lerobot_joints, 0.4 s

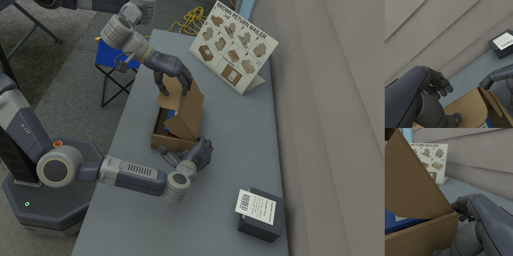R joints 25 60 -52 31 114 -71 -52, 635 -109 862, -21 66 -72, 72 60 34, 70, tips 15 4 125, 22 89 125, 4 89 125, -12 90 121, -27 92 108. L joints 6 84 -74 94 29 -95 74, 551 -45 1050, 33 0 -95, -95 1 -33, 40, tips 15 -19 125, 21 -74 126, 4 -75 125, -12 -75 122, -28 -77 109. Torso joints 539. Base. Camera 584 -675 1663, 5 63 -77, 98 11 15
{"right_j1.pos": 24.8, "right_j2.pos": 59.9, "right_j3.pos": -52.0, "right_j4.pos": 30.9, "right_j5.pos": 113.8, "right_j6.pos": -71.5, "right_j7.pos": -52.3, "right_grip.pos": 73, "right_thumb_x.pos": 15.1, "right_thumb_y.pos": 4.2, "right_thumb_z.pos": 124.8, "right_index_x.pos": 21.5, "right_index_y.pos": 89.2, "right_index_z.pos": 124.7, "right_middle_x.pos": 3.9, "right_middle_y.pos": 89.2, "right_middle_z.pos": 125.2, "right_ring_x.pos": -12.5, "right_ring_y.pos": 90.2, "right_ring_z.pos": 121.4, "right_little_x.pos": -27.5, "right_little_y.pos": 91.5, "right_little_z.pos": 108.2, "left_j1.pos": 6.2, "left_j2.pos": 84.4, "left_j3.pos": -74.1, "left_j4.pos": 94.1, "left_j5.pos": 28.9, "left_j6.pos": -95.5, "left_j7.pos": 74.3, "left_grip.pos": 42, "left_thumb_x.pos": 14.9, "left_thumb_y.pos": -19.5, "left_thumb_z.pos": 124.6, "left_index_x.pos": 20.8, "left_index_y.pos": -74.5, "left_index_z.pos": 125.6, "left_middle_x.pos": 4.1, "left_middle_y.pos": -74.7, "left_middle_z.pos": 125.3, "left_ring_x.pos": -12.4, "left_ring_y.pos": -74.8, "left_ring_z.pos": 122.0, "left_little_x.pos": -27.6, "left_little_y.pos": -76.7, "left_little_z.pos": 108.9, "t1.pos": 538.8, "forward.pos": 0.0, "left.pos": 0.0, "turn_left.pos": 0.0}

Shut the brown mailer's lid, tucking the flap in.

{"right_j1.pos": 24.6, "right_j2.pos": 60.0, "right_j3.pos": -51.9, "right_j4.pos": 30.5, "right_j5.pos": 113.9, "right_j6.pos": -71.6, "right_j7.pos": -52.5, "right_grip.pos": 73, "right_thumb_x.pos": 15.2, "right_thumb_y.pos": 4.1, "right_thumb_z.pos": 124.8, "right_index_x.pos": 21.8, "right_index_y.pos": 87.9, "right_index_z.pos": 124.7, "right_middle_x.pos": 3.9, "right_middle_y.pos": 89.4, "right_middle_z.pos": 125.3, "right_ring_x.pos": -12.5, "right_ring_y.pos": 90.0, "right_ring_z.pos": 121.4, "right_little_x.pos": -27.7, "right_little_y.pos": 92.3, "right_little_z.pos": 107.9, "left_j1.pos": 7.0, "left_j2.pos": 81.2, "left_j3.pos": -77.2, "left_j4.pos": 95.2, "left_j5.pos": 26.2, "left_j6.pos": -93.8, "left_j7.pos": 76.6, "left_grip.pos": 44, "left_thumb_x.pos": 14.2, "left_thumb_y.pos": -18.1, "left_thumb_z.pos": 125.0, "left_index_x.pos": 21.1, "left_index_y.pos": -74.7, "left_index_z.pos": 125.8, "left_middle_x.pos": 4.2, "left_middle_y.pos": -74.8, "left_middle_z.pos": 125.3, "left_ring_x.pos": -12.4, "left_ring_y.pos": -74.9, "left_ring_z.pos": 122.0, "left_little_x.pos": -27.6, "left_little_y.pos": -76.6, "left_little_z.pos": 108.9, "t1.pos": 538.7, "forward.pos": 0.1, "left.pos": 0.0, "turn_left.pos": 0.0}
